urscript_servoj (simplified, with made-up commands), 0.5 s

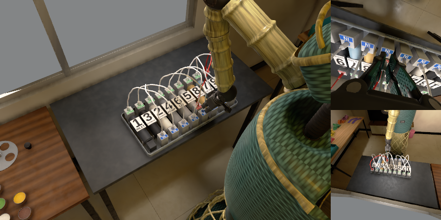R joints 124 -13 0 139 -1 37 18, 514 -187 147, 38 -3 -93, 7 100 0, 13. Torso joints 828. Base. Camera 13 515 1295, 44 -37 -82, -62 -78 2
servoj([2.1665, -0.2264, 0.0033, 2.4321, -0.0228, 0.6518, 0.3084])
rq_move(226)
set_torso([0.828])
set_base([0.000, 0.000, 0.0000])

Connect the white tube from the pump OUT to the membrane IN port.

servoj([2.1496, -0.2007, 0.0110, 2.4242, -0.0050, 0.6629, 0.2736])
rq_move(255)
set_base([0.000, 0.000, -0.0002])
